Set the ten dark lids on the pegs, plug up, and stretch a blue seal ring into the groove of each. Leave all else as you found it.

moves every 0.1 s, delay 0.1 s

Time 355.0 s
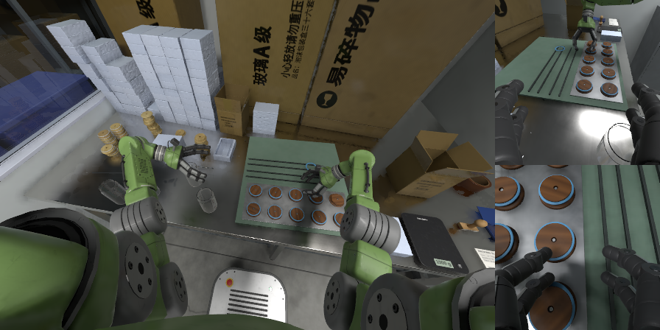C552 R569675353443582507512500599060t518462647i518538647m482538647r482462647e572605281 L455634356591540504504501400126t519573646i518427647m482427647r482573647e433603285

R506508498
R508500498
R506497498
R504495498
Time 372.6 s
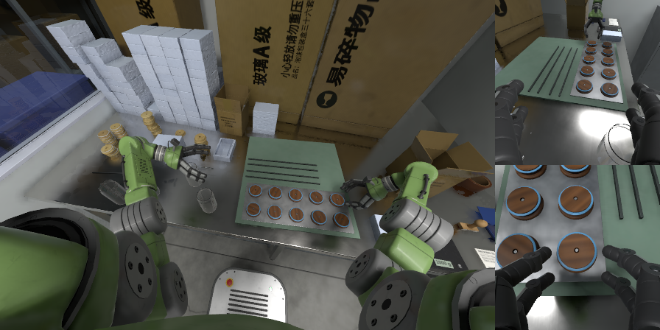C552 R612672338442581508512499599060t519462646i518538647m482539646r482462647e596601281 L455635356591541504504500400126t519573646i518427647m482427647r482573647e433604285

R471475498t500487500i500514500m500514500r500486500e476508489
R464478495499500498500t500483500i500517500m500517500r500483500e470515485
R458481492499500497500t500482500i500518500m500518500r500482500e466514481 Le500502501
R454481491499500497500t500482500i500519500m500518500r500482500
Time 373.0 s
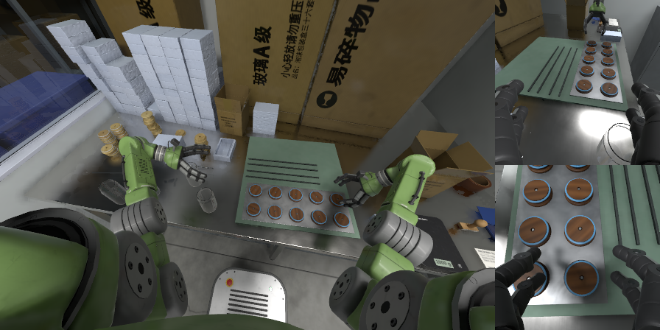C552 R600662337445583507513499599092t519446647i518553647m482554647r482447647e586605276 L455634356591540504504500400126t519573646i518427647m482427647r482573647e433604285

R453483489499499497500t500485500i500517499m500516499r500483499
R453483489499499497500
R456484490499500497500t500495500m500505500r500495500e472503481
R472490494i500501500e483506489 Le500498501
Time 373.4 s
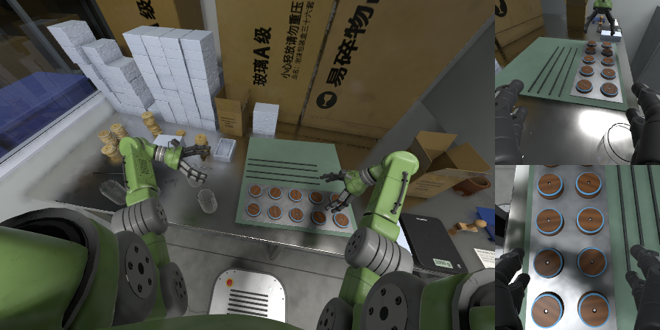C552 R582656333450586507512499599126t519428647i518572646m482571646r482427646e571606267 L455635356591540504504501400126t519573646i518427647m482427647r482573647e433605285

R489497497
R499499500500499501500
Rt500501500
hold
